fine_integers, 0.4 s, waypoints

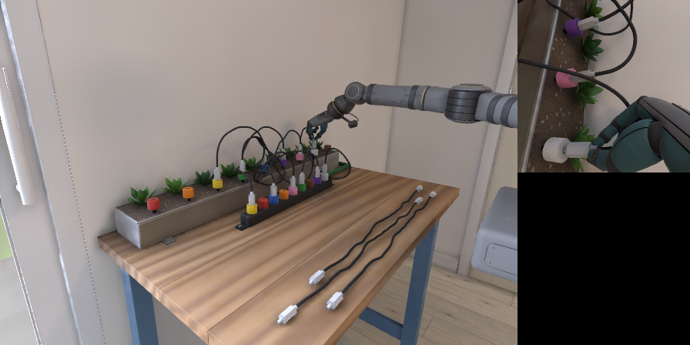R 731 -171 137, 40 -34 -85, 72 69 6, 0, tips 12 32 104, 13 47 105, 5 36 59. Base. Camera 128 773 354, 65 -70 -30, -73 -68 -1
73141,-17118,13691,10449,23850,-2146,0,1191,3176,10372,1348,4672,10542,547,3639,5907,0,0,0

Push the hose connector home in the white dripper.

72562,-17495,13439,10455,23858,-2147,0,1310,3902,10176,1486,3666,10219,547,3636,5555,-1,-3,1
